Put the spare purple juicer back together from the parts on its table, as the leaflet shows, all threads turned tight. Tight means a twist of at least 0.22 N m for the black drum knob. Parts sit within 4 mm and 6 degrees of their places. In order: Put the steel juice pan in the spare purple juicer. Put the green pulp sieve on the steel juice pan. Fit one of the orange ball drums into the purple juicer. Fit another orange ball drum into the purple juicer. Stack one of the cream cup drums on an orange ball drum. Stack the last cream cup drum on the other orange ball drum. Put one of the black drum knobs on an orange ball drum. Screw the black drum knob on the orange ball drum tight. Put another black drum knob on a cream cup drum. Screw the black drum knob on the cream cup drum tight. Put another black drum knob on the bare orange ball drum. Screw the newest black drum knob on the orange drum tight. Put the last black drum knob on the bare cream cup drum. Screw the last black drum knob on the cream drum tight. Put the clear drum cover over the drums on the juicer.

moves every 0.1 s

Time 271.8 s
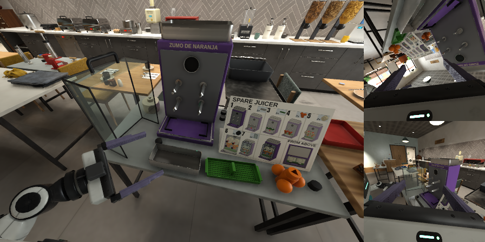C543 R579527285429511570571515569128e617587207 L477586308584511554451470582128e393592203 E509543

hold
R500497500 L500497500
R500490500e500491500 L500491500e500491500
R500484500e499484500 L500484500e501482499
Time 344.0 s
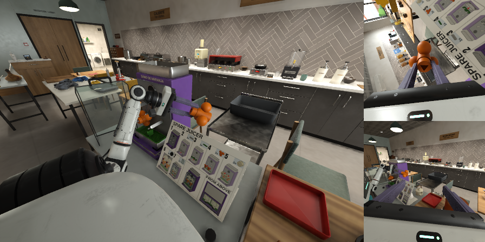C531 R595531210500511599599515498128e566592128 L513568385591535521462592510047e438599321 E555531

L452498474486493473500
L449505474485493473500
L448511477484492474500
L447515481483491476500
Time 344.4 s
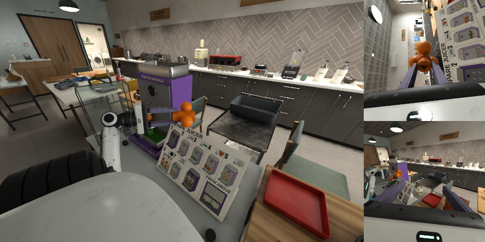C531 R595531210500511599599515498128e566592128 L494569376596506527496599490047e442613297 E555531

L447519486483490479500
L446523491484488481500
L446527498484486484500
L446530505484485488500
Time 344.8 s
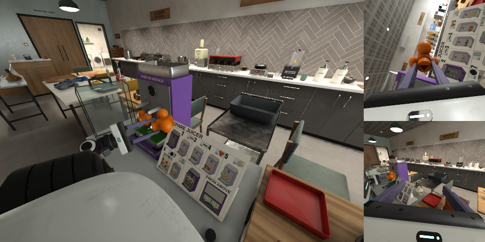C531 R595531210500511599599515498128e566592128 L471578370589487544529591469047e446617280 E555531

L449534513485484492500
L452536519486482495500
L456538525486481499500
L459539528487482503500
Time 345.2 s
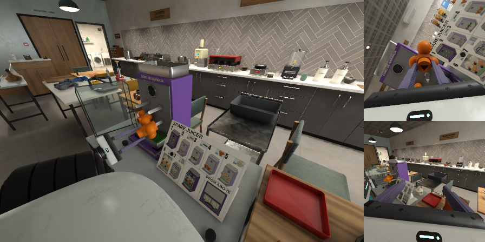C531 R595531210500511599599515498128e566592128 L447595378571493570547578459047e445617274 E555531

L464536530489483505500e499500505
L469532529490484506500
L477525524492488506500
L484517517495492505500
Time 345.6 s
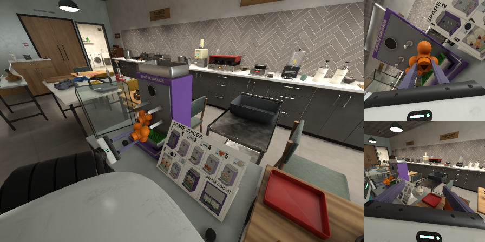C531 R595531210500511599599515498128e566592128 L433610390554511584550576458047e443617276 E555531

L491508509498495502500
L497502503
hold
hold
